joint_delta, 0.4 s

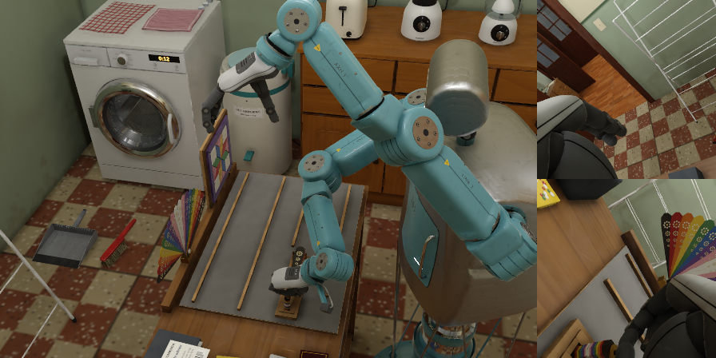R joints 73 -4 -95 84 32 -113 99, 454 1 70, -4 -32 -95, 94 -34 7, 0, tips 18 42 105, 19 51 107, 7 44 70. L joints 142 -13 -48 11 52 -105 22, 534 51 636, 0 0 -100, -100 0 0, 96, tips 15 12 123, 21 -106 124, 4 -106 125. Torso joints 312. Base. Camera 574 945 1225, -7 -77 -63, -99 12 -4

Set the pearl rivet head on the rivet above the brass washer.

R502532517558493499522500t500492499i500509498m500501501 L500500500501500500501500 B500500500
